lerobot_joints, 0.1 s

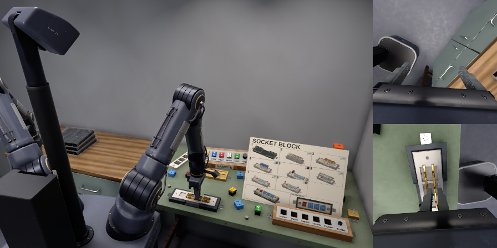R joints 8 39 -18 116 -22 21 95, 381 -325 50, 0 0 -100, -99 12 0, 10. L joints 32 15 -9 106 -17 47 -97, 331 471 180, 0 0 -100, 92 40 0, 110. Torso joints 577. Base. Camera -561 -511 877, 88 21 -43, 22 -97 -3
{"right_j1.pos": 8.2, "right_j2.pos": 38.6, "right_j3.pos": -18.1, "right_j4.pos": 115.7, "right_j5.pos": -21.6, "right_j6.pos": 20.8, "right_j7.pos": 94.9, "right_grip.pos": 10, "left_j1.pos": 32.3, "left_j2.pos": 15.0, "left_j3.pos": -9.3, "left_j4.pos": 106.5, "left_j5.pos": -17.2, "left_j6.pos": 46.8, "left_j7.pos": -97.1, "left_grip.pos": 100, "t1.pos": 576.6, "forward.pos": 0.0, "left.pos": 0.0, "turn_left.pos": 0.0}

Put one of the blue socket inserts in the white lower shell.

{"right_j1.pos": 7.0, "right_j2.pos": 35.3, "right_j3.pos": -18.1, "right_j4.pos": 116.3, "right_j5.pos": -21.2, "right_j6.pos": 23.8, "right_j7.pos": 94.6, "right_grip.pos": 10, "left_j1.pos": 32.3, "left_j2.pos": 15.1, "left_j3.pos": -9.3, "left_j4.pos": 106.5, "left_j5.pos": -17.3, "left_j6.pos": 46.8, "left_j7.pos": -97.1, "left_grip.pos": 100, "t1.pos": 576.6, "forward.pos": 0.0, "left.pos": 0.0, "turn_left.pos": 0.0}
